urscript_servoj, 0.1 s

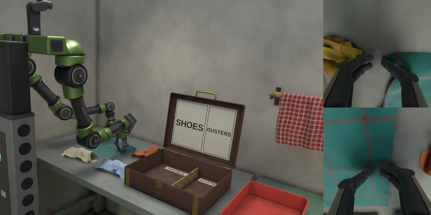R joints -1 11 91 41 -98 99, 534 -139 799, 0 0 -100, 0 -100 0, 10, tips 0 -14 145, 12 13 147, -12 13 147. L joints -13 31 63 19 -90 104, 640 104 804, 0 35 -94, 0 -94 -35, 19, tips 0 18 145, 12 -18 147, -12 -18 147. Torso joints 608. Base. Camera -783 -1378 1532, 80 56 -23, 58 -81 5
servoj([-0.0240, 0.1892, 1.5908, 0.7075, -1.7111, 1.7204]) # right
rq_move(235) # right
set_thumb([0.000, -0.014, 0.145]) # right
set_index([0.012, 0.013, 0.147]) # right
set_middle([-0.012, 0.013, 0.147]) # right
servoj([-0.2247, 0.5494, 1.0992, 0.3360, -1.5682, 1.8079]) # left
rq_move(216) # left
set_thumb([0.000, 0.018, 0.145]) # left
set_index([0.012, -0.018, 0.147]) # left
set_middle([-0.012, -0.018, 0.147]) # left
set_torso([0.608])
set_base([0.000, 0.000, 0.0000])

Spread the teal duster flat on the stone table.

servoj([-0.0242, 0.1888, 1.5862, 0.7070, -1.7074, 1.7175]) # right
rq_move(234) # right
set_middle([-0.012, 0.014, 0.147]) # right
servoj([-0.2226, 0.5466, 1.0968, 0.3362, -1.5639, 1.8043]) # left
rq_move(215) # left
set_thumb([0.000, 0.019, 0.145]) # left
